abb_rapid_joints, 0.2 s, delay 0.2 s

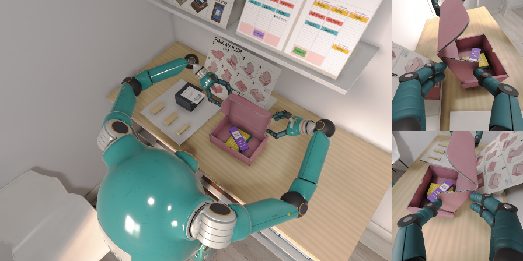R joints 61 37 -11 72 94 -92 13, 567 -124 191, -2 81 -58, 96 17 21, 53, tips 0 -38 146, 12 30 144, -12 33 147. L joints 66 58 -43 80 122 -67 10, 556 135 188, 4 -82 -58, -97 10 -20, 53, tips 0 39 146, 12 -28 144, -12 -33 147. Torso joints 460. Base. Camera -91 -382 1190, 35 42 -84, 66 -74 -9
T_ROB_R: MoveAbsJ [61.0,36.9,-11.3,72.0,94.2,-92.3,12.5], vmax, fine, tool0;
T_ROB_R: g_MoveTo 52.6;
T_ROB_R: Set_thumb [0.0,-38.2,145.9];
T_ROB_R: Set_index [11.5,30.5,144.1];
T_ROB_R: Set_middle [-11.5,32.5,146.7];
T_ROB_L: MoveAbsJ [66.3,58.1,-42.9,80.0,121.9,-67.1,10.4], vmax, fine, tool0;
T_ROB_L: g_MoveTo 52.5;
T_ROB_L: Set_thumb [0.0,39.1,145.9];
T_ROB_L: Set_index [11.5,-28.5,143.7];
T_ROB_L: Set_middle [-11.5,-32.5,146.7];
Set_torso [460.5];
Set_base [0.0,0.0,0.0];

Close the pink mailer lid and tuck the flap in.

T_ROB_R: MoveAbsJ [54.5,36.4,-11.0,84.6,93.6,-90.2,3.2], vmax, fine, tool0;
T_ROB_R: g_MoveTo 47.7;
T_ROB_R: Set_thumb [0.0,-31.7,145.1];
T_ROB_R: Set_index [11.5,33.3,146.4];
T_ROB_R: Set_middle [-11.5,32.9,146.8];
T_ROB_L: MoveAbsJ [61.1,59.5,-40.9,92.2,117.4,-61.6,1.7], vmax, fine, tool0;
T_ROB_L: g_MoveTo 41.1;
T_ROB_L: Set_thumb [0.0,30.7,144.7];
T_ROB_L: Set_index [11.5,-26.3,145.5];
T_ROB_L: Set_middle [-11.5,-26.5,145.7];
Set_base [-0.1,0.1,0.0];
